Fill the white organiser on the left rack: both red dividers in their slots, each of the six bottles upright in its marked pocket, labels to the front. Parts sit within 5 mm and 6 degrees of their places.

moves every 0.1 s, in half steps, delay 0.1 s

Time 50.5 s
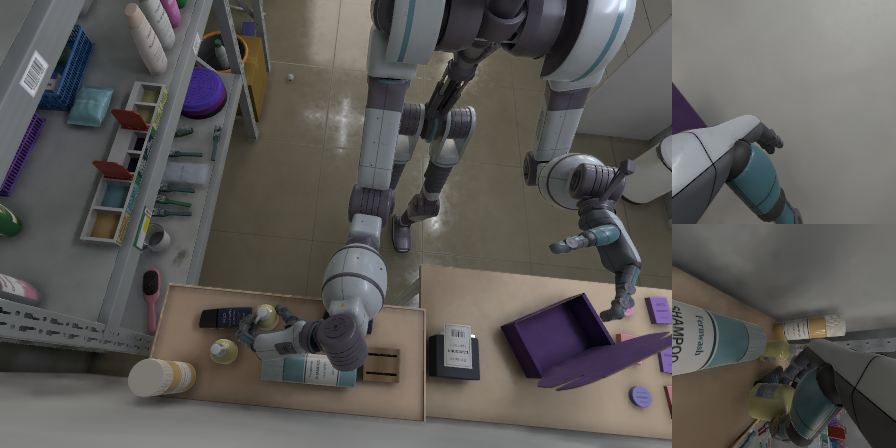C568 R471738284465571561413499451047t521523653i530591655m506590654e538746361 L623667292419485444444496582119t521513652i530370654m506370654e684766406

R455466583498480502500
R451466593498476502500e463548575
R448468599497474504500
R446470598499474504500
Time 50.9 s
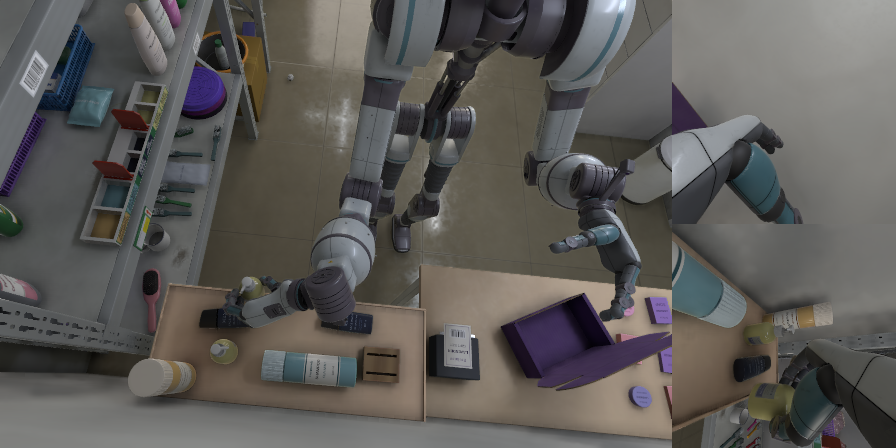C568 R462731300455572554422497438047t521523653i530591655m506590654e533755373 L623667292419485444444496583119t521513652i530370654m506370654e684766406

R446476598499474504500
R446476598499474504500
R448478599500474502500
R446478600500474502500e454524589
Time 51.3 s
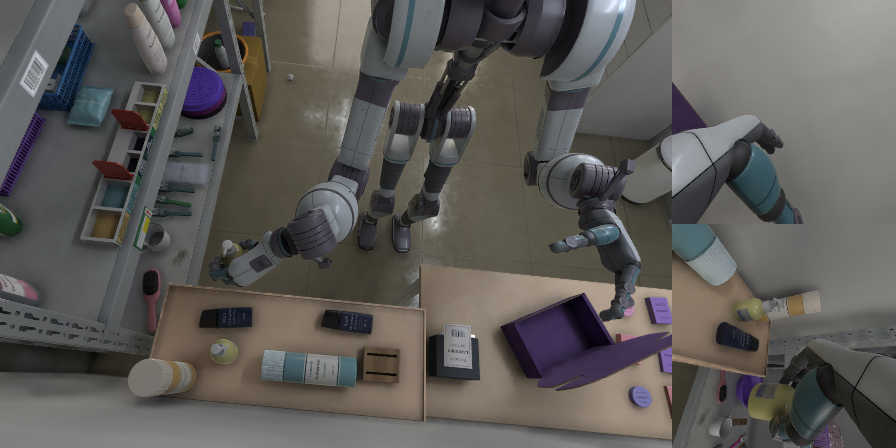C568 R450726320444571543435494424047t521523653i530591655m506590654e525763391 L623667292419485444444496583119t521513652i530370654m506370654e684766406

R448482600500476502500e437520603
R446482602501476504500e434516608
R447482602502476502500e447512602
R448482600500476502500
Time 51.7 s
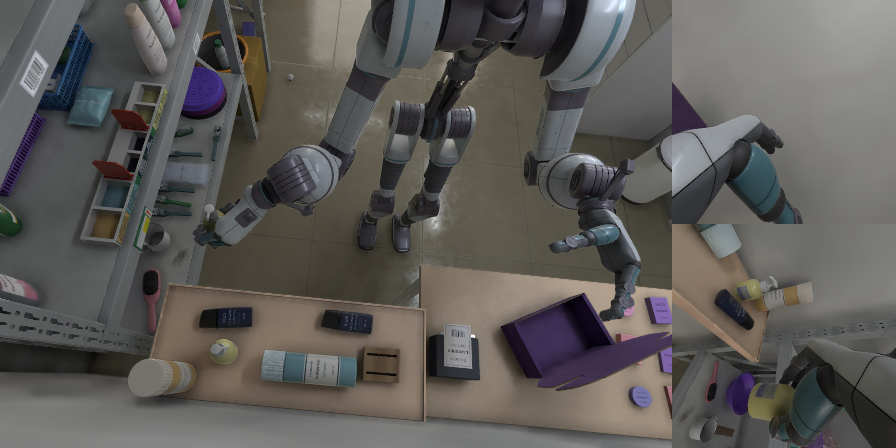C568 R439722340436570531450493413047t521523653i530591655m506590654e513767411 L622667292419485444444496583119t521513652i530370654m506370654e684766407

R450480601500476502500
R449482603502476502500
R449482603502476500500e454490612
R448480600502476500500
